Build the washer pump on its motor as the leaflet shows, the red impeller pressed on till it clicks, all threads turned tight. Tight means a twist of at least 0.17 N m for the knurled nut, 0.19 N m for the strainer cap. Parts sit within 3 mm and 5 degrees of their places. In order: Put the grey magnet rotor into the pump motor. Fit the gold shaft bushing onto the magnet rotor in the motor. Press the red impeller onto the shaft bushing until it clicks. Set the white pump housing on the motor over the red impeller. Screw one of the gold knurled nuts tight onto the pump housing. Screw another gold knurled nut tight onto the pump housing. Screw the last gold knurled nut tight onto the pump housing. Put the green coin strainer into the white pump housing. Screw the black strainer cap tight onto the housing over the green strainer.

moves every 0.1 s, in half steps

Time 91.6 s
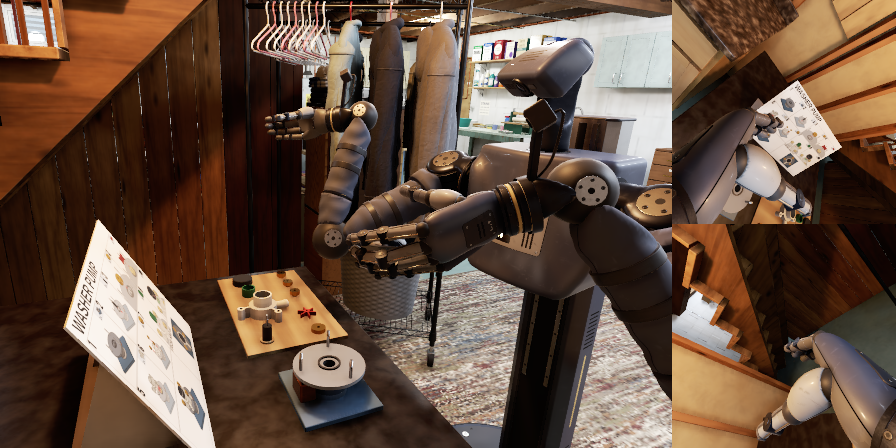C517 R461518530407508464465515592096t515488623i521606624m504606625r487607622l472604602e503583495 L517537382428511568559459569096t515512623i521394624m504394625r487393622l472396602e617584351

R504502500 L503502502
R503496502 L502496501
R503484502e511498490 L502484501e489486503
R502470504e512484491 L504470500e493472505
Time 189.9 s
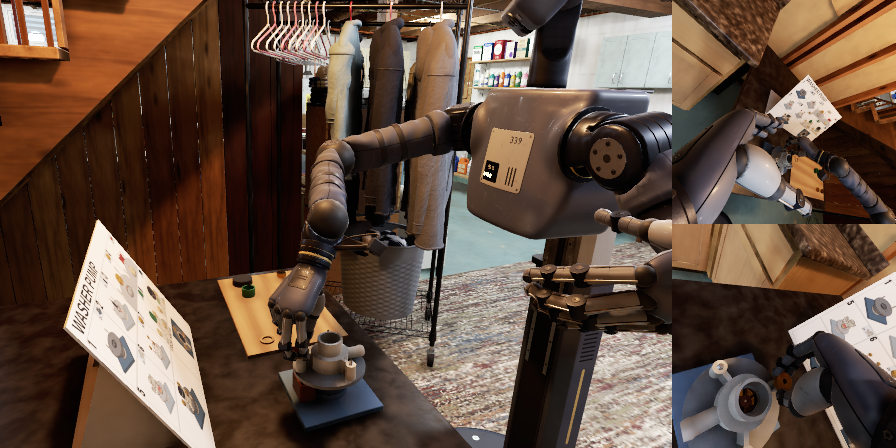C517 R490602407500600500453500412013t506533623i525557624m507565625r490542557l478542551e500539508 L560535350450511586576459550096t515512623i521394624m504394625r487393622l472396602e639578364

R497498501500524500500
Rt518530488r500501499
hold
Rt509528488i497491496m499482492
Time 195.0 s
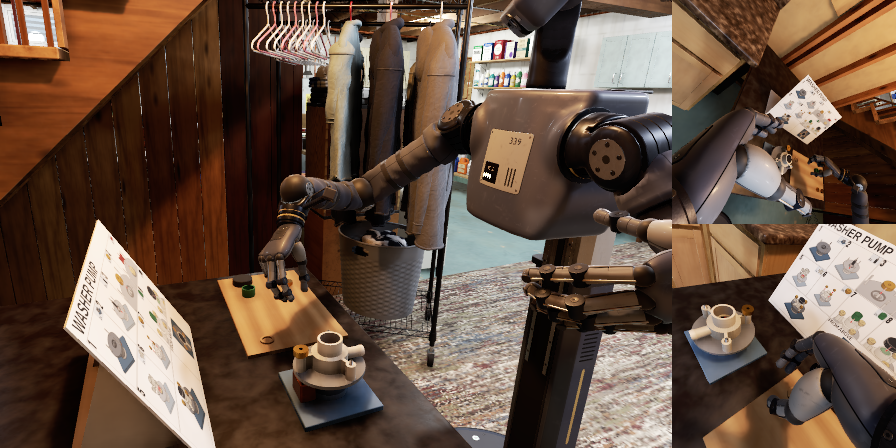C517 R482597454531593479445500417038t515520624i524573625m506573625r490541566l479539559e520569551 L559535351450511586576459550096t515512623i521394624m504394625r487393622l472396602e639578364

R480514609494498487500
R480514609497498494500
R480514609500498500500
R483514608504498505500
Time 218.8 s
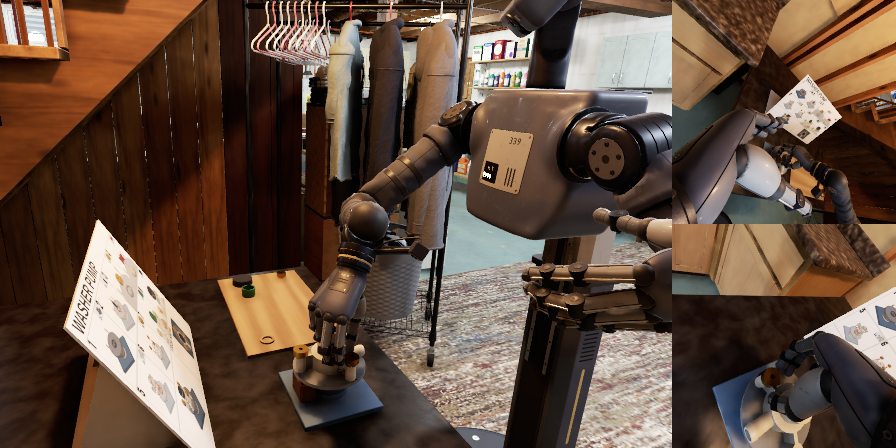C517 R506602404501600500452500412029t515524624i523570625m506567624r490540566l478539560e517570505 L559534351450512586576459550096t515512623i521394624m504394625r487393622l472396602e639578364

R508500475i500498500m500502501
R524500484i500501500
R526500480
R524500475t505503500e504496477 L502500501
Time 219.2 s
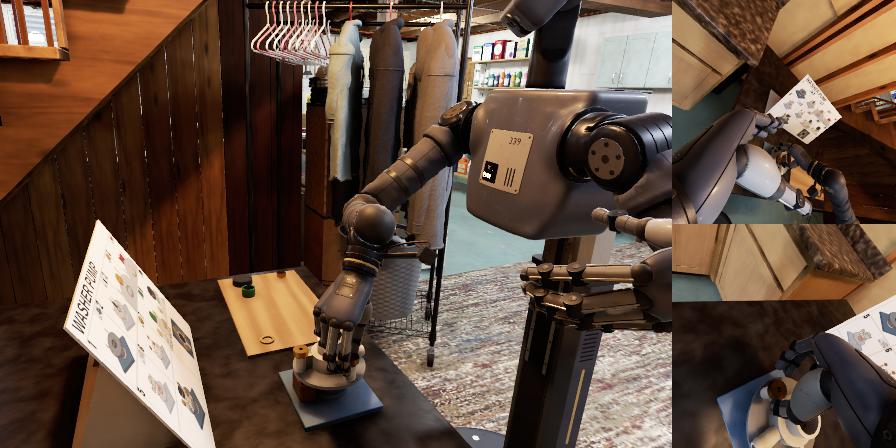C517 R509602400500600500452500412037t509518624i523570625m506570625r490540566l478539560e518569501 L559534351450512586576459550096t515512623i521394624m504394625r487393622l472396602e638578364

R520500470t507506500
R524498495t510510500
R529498538t506511499
R523500551t501504500
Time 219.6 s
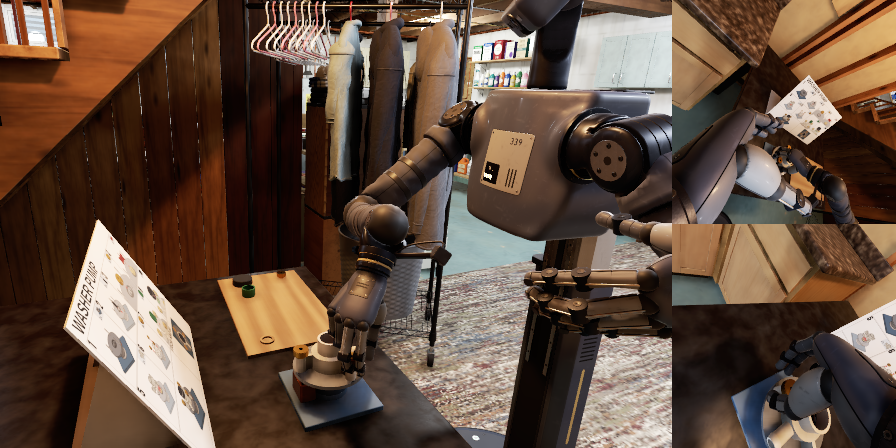C517 R514602401500600500452500412029t518525624i523570625m506570625r490540566l478539560e518570502 L560535350450511586576458550096t515512623i521394624m504394625r487393622l472396602e639578364

R510500531t498499500
hold
Rt498498500m499492498
Rm499491498 L500500500
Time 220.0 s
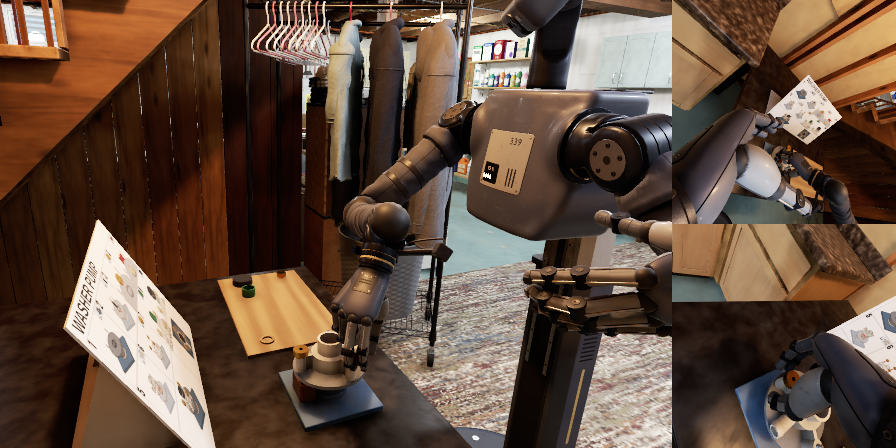C517 R515602404500600500453500412033t516524624i523570625m507575626r490540566l478539560e518571505 L560535350450511586576459550096t515512623i521394624m504394625r487393622l472396602e639578364

R490500508m499491498
R478500515m499490497
R467502520m499489497
R463502527m499488496
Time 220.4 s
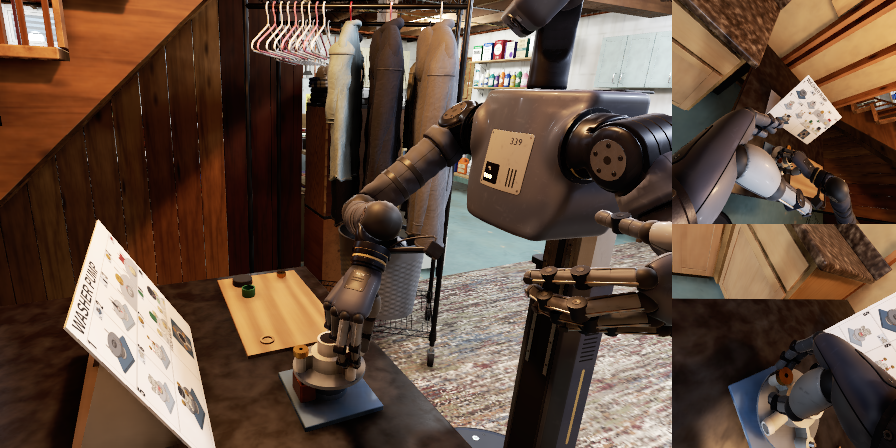C517 R512602406501600499453500412034t515524624i524571625m506575626r490540566l478539560e517571506 L560535350450511586576459550096t515512623i521394624m504394625r487393622l472396602e639578364

R462502510m499486496
R458504477i498497500m500487496
R477502464i498494499m500496499
R506498474i500498500m500505502
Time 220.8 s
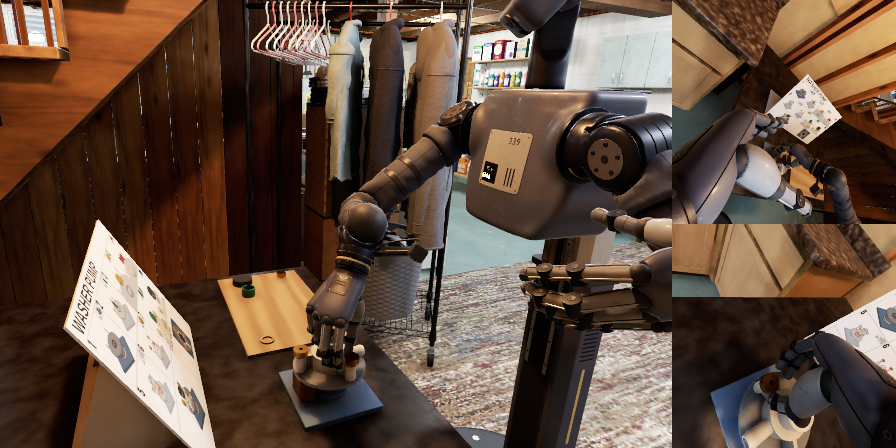C517 R506602402501600500452501412028t515523624i523569625m506563623r490540566l478539560e516569503 L559535351450512586576459550096t515512623i521394624m504394625r487393622l472396602e638578364

R524498484m500507503
R527498481i500501500
R524498475t506502500 L502498501
R524498470t511504500m500501500
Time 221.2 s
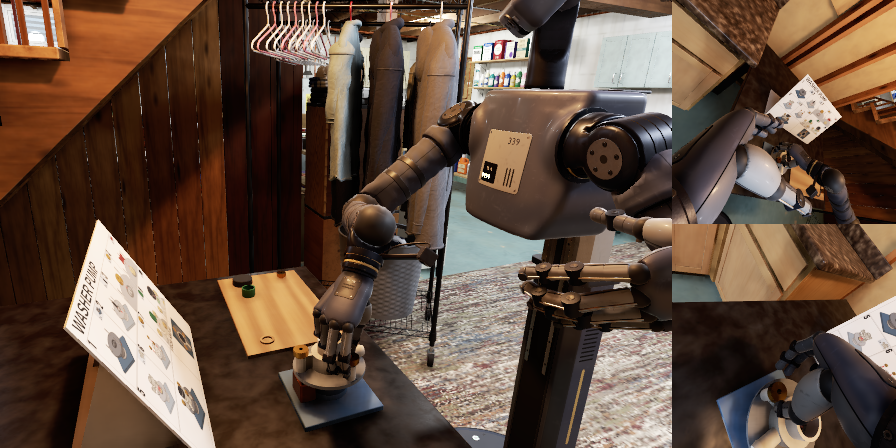C517 R508602400500600501452500412035t503519624i523570625m506569625r490540566l478539560e518569500 L559534351450512586576459550096t515512623i521394624m504394625r487393622l472396602e638578364

R532498493t515507501
R545498531t519511501
R527498546t516512499e495510544 L505500499
R490500536t501502499
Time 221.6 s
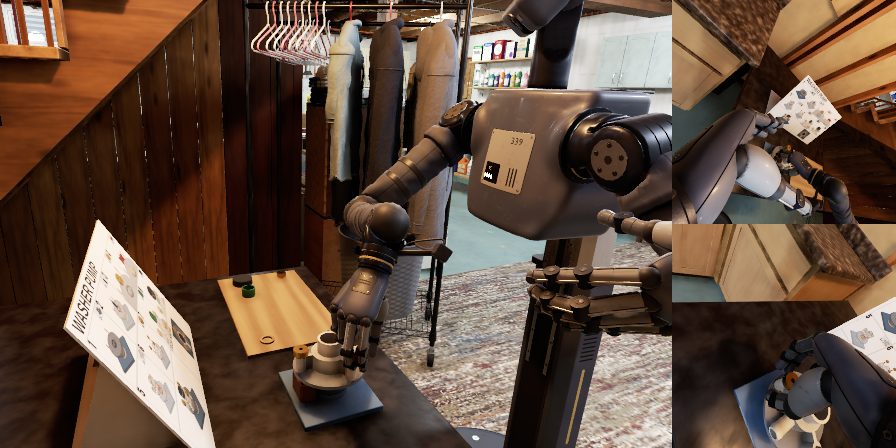C517 R515602404500600499453500412030t521527624i523570625m507574627r490540566l478539560e518571504 L560535350449511586576459550096t515512623i521394624m504394625r487393622l472396602e639578364

R468502527t496498500 L495500504
R459502527m499493498
R464502507t497498500i500499500m499490497 L496498502
R459502478m499491498
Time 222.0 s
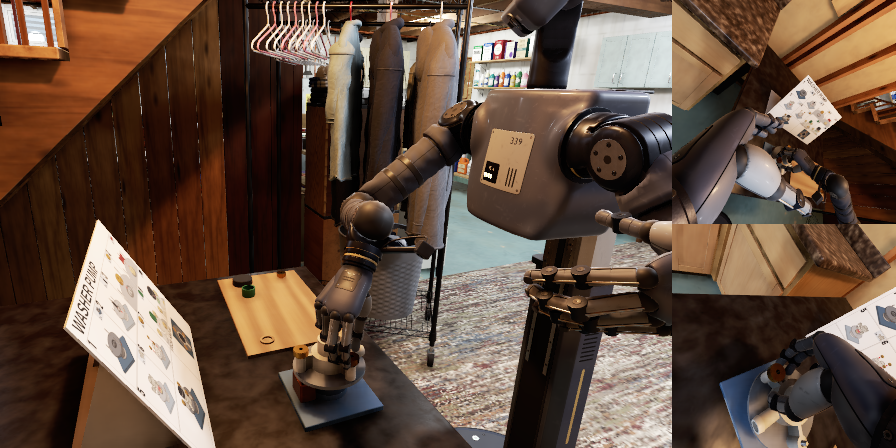C517 R509602406500600500453500412032t516525624i525574626m506570625r490540566l478539560e516570507 L560535350449511586576459550096t515512623i521394624m504394625r487393622l472396602e639578364

R479500465i499494500m500498500
R506498474i500498500m500502501 L501502498
R522500483i499500500
R526498480t502501501i500501500
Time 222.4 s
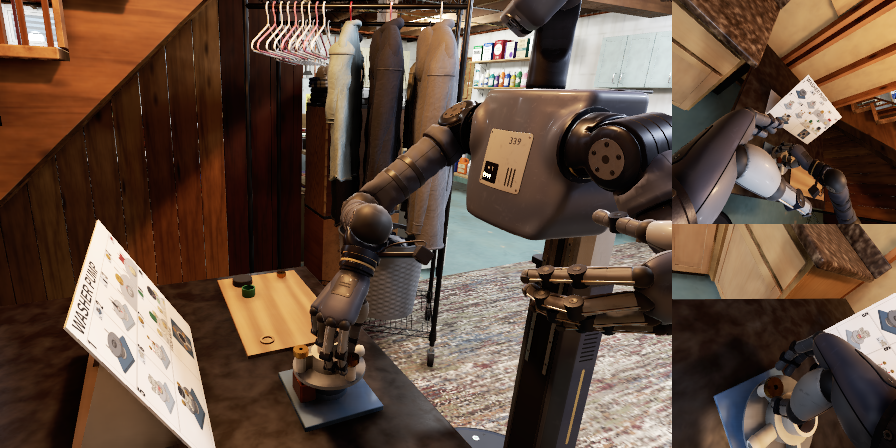C517 R508602401500600501452500412033t508521624i523569625m506569625r490540566l478539560e517569502 L559535351450511586576459550096t515512623i521394624m504394625r487393622l472396602e638578364

R526498476
R524500470t510504501
R532500493t515507501
R542498531t519512500 L505500496
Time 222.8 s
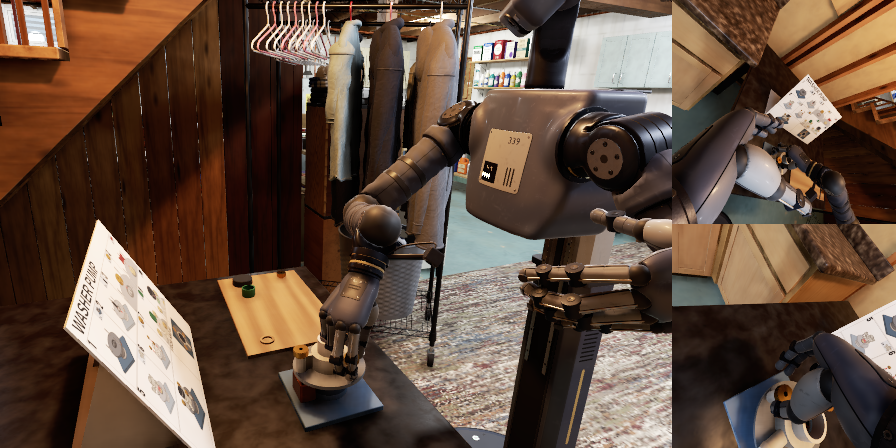C517 R511602399501600500452500412038t508517625i524570626m506570625r490540566l478539560e518569499 L559535351450512586576459550096t515512623i521394624m504394625r487393622l472396602e638578364

R524500546t516512499
R490500536t501502499 L501498503
R470502527t496498500 L495500504
R463504527t494497500m499493498
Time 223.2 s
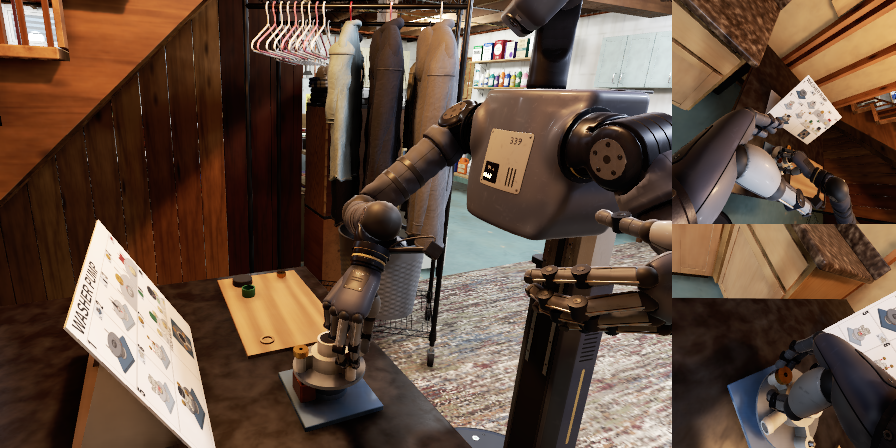C517 R512602406500600499453500412034t517525624i525572626m507577627r490540566l478539560e517571506 L560535350449511586576458550096t515512623i521394624m504394625r487393622l472396602e639578364

R465502508m499491498
R459502476m499491498e489480475 L500498504
R476500465i498494499m500497499
R506498474i499498499m500501500 L498500499
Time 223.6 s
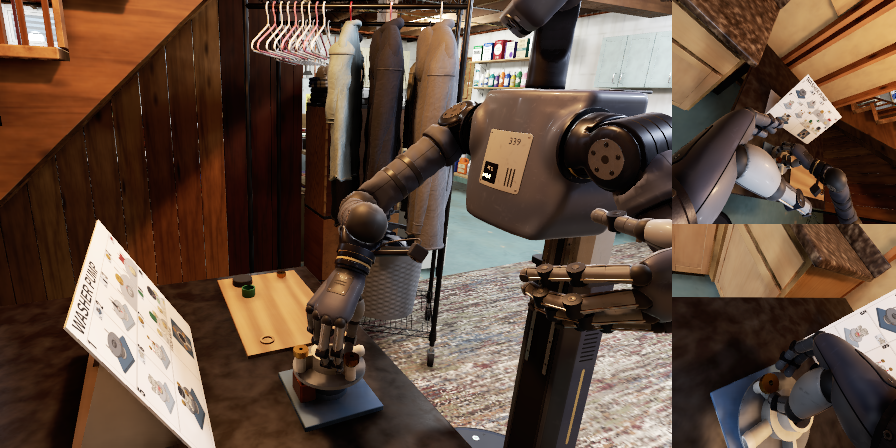C517 R506602402501600500452500412030t515523624i524569625m506567624r490540566l478539560e516568503 L559535351450512586576459550096t515512623i521394624m504394625r487393622l472396602e639578364

R524500484i500500499m500503501
R527498481i500501500
R526498476t506502501 L503498499
R524500470t511503501 L504500498
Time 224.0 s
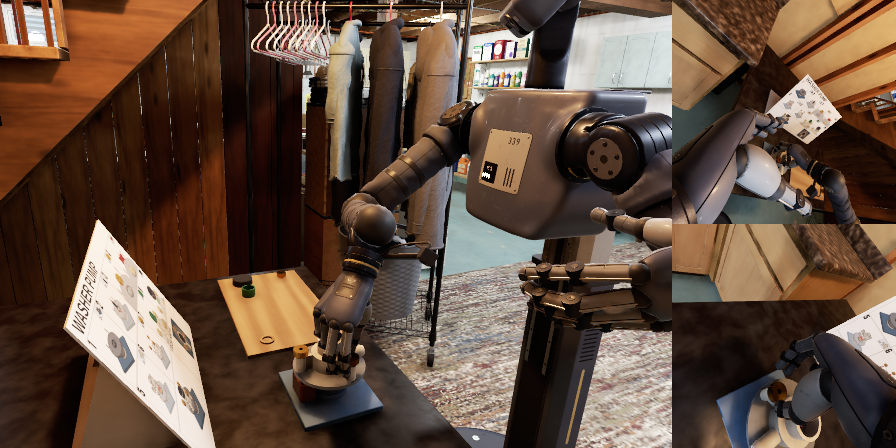C517 R509602399500600501452501412037t502518624i523570625m506570625r490540566l478539560e517568500 L559534351450512586576459550096t515512623i521394624m504394625r487393622l472396602e638578364

R528498484t515506501
R536498510t519511501
R521498524t519514500
R486502529t503504499
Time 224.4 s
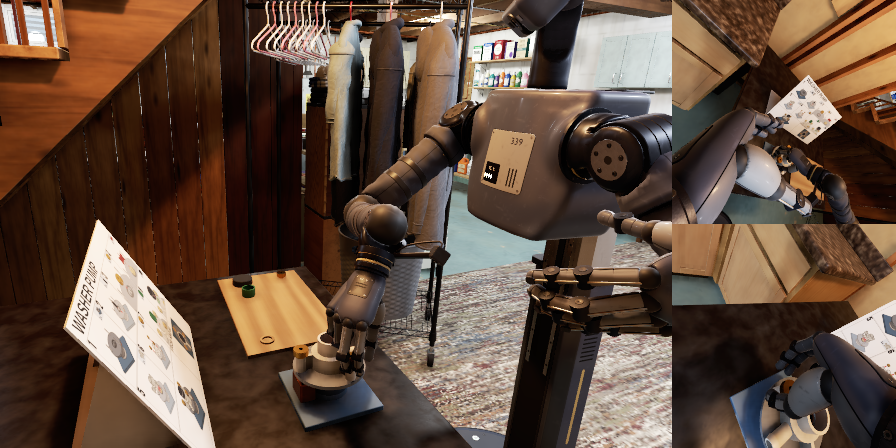C517 R514602401500600500452500412029t520526625i523570625m506570625r490540566l478539560e518570501 L560535350450511586576459550096t515512623i521394624m504394625r487393622l472396602e639578364

R474500520t497498500 L495498504
Rt494497500
hold
R503500499t498499500
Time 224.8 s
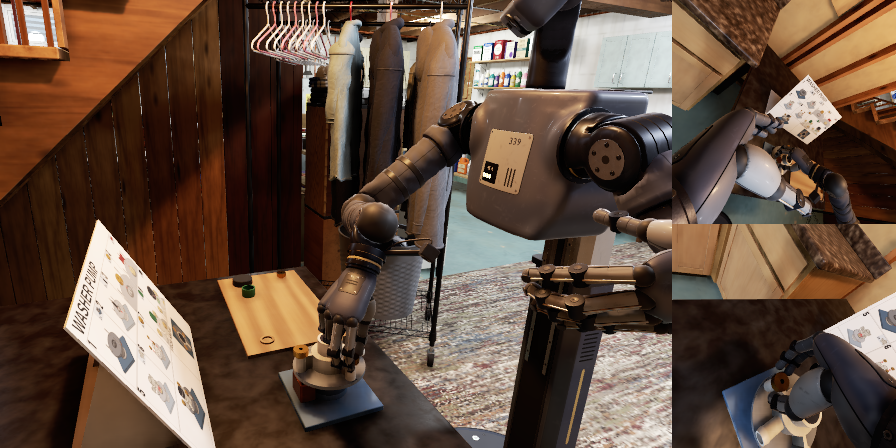C517 R510602403500600500452500412030t516525624i523570625m506570625r490540566l478539560e517570504 L559535351450511586576459550096t515512623i521394624m504394625r487393622l472396602e639578364

hold
hold
hold
R499500502
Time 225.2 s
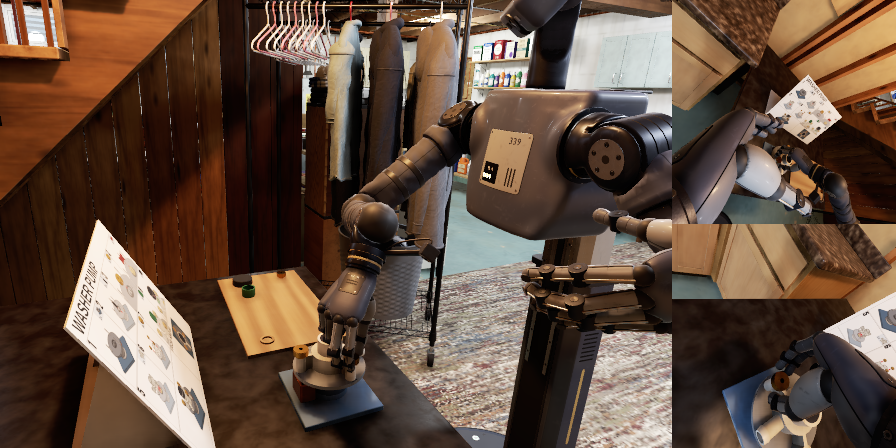C517 R510602403500600500452500412031t515524624i523570625m506570625r490540566l478539560e517570504 L559535351450511586576459550096t515512623i521394624m504394625r487393622l472396602e639578364

hold
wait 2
Rt500505500i500496500m500495500
hold
Rt500505500i500496500m500495500
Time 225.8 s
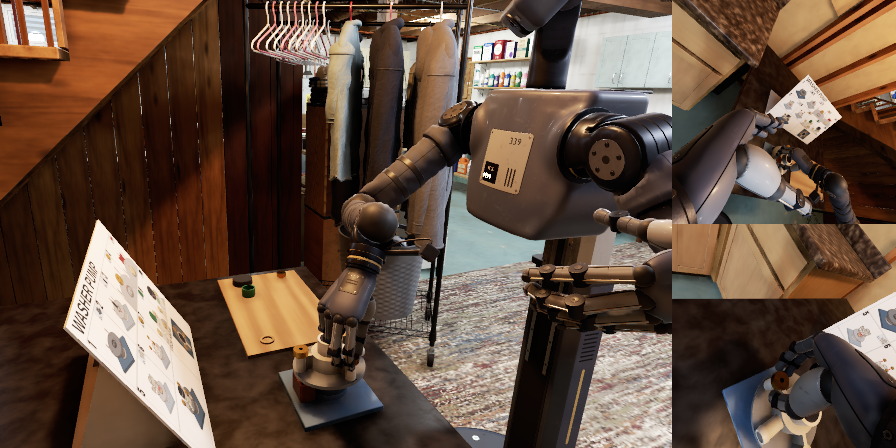C517 R510602403500600500452500412024t515528624i523567625m506566626r490540566l478539560e517570504 L559535351450511586576459550096t515512623i521394624m504394625r487393622l472396602e639578364

Rt500504500i500496500m500495500
Rt500504500i500496500m500497500
Rt500504500i500498500m500500499
Rt500507498i500497499m500495498r500500499
Rt501518493i499492497m500490495r500500497l501501498
Rt502521492i498490497m500488495
Rr500500497l501501497
